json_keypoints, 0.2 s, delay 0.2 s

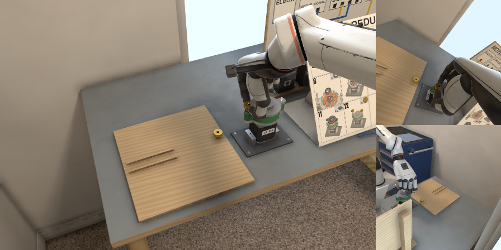R 565 -112 119, 1 0 -100, 93 -36 1, 7, tips 23 46 154, 25 86 155, 9 61 92, -14 58 82, -31 59 74. Camera 107 315 635, 65 -35 -67, -53 -85 -7
{"arm": {"points": [564.1, -112.4, 239.5, 552.6, -107.1, 119.4, 577.3, -116.8, 119.6], "thumb": [23.4, 46.0, 154.0], "index": [25.3, 86.2, 155.4], "middle": [9.4, 61.5, 91.8], "ring": [-14.2, 57.8, 81.6], "little": [-30.6, 58.5, 73.9]}}

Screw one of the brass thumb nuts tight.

{"arm": {"points": [563.3, -109.0, 240.4, 557.5, -102.5, 120.3, 571.2, -117.1, 120.5], "thumb": [25.4, 51.0, 152.0], "index": [25.5, 83.5, 154.4], "middle": [9.4, 63.8, 88.6], "ring": [-14.9, 61.0, 79.0], "little": [-30.5, 59.2, 71.9]}}
